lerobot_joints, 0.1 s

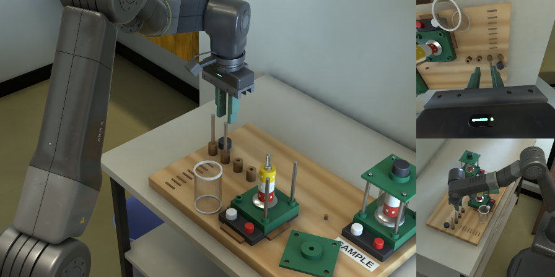R joints -24 40 71 0 69 23, 595 163 175, -1 -1 -100, -1 100 -1, 24. Torso joints 457. Base. Camera -182 -663 946, 53 60 -59, 75 -66 0
{"j1.pos": -23.6, "j2.pos": 40.2, "j3.pos": 71.4, "j4.pos": -0.1, "j5.pos": 68.8, "j6.pos": 23.3, "grip.pos": 22, "t1.pos": 456.5, "forward.pos": 0.0, "left.pos": 0.0, "turn_left.pos": 0.0}

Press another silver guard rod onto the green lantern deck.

{"j1.pos": -24.3, "j2.pos": 42.2, "j3.pos": 69.3, "j4.pos": 0.0, "j5.pos": 68.5, "j6.pos": 24.0, "grip.pos": 22, "t1.pos": 456.6, "forward.pos": -0.1, "left.pos": 0.2, "turn_left.pos": 0.0}
